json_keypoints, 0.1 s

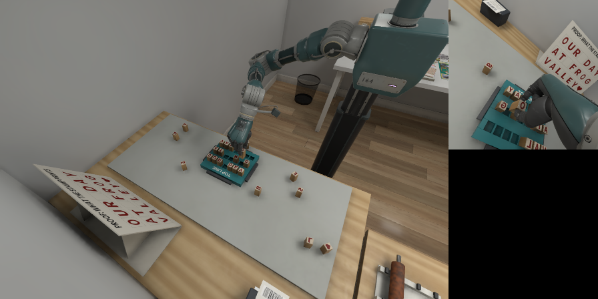R 442 -346 939, 1 1 -100, 100 -2 1, 8, tips 15 29 124, 16 59 126, 7 45 63, -10 43 56, -22 41 51. Base. Camera 947 -90 1572, -56 -38 -74, -52 85 -4
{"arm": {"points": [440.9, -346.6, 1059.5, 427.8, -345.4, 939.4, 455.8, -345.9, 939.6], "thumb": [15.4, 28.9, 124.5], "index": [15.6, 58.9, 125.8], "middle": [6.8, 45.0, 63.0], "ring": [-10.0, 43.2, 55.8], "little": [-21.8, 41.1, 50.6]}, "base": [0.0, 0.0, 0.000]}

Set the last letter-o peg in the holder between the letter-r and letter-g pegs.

{"arm": {"points": [439.9, -348.9, 1036.0, 430.5, -348.3, 915.9, 450.5, -348.6, 916.0], "thumb": [16.1, 41.4, 121.0], "index": [17.7, 46.9, 121.9], "middle": [6.8, 44.4, 63.6], "ring": [-10.3, 42.6, 56.0], "little": [-21.3, 41.2, 50.6]}, "base": [0.0, -0.2, 0.000]}
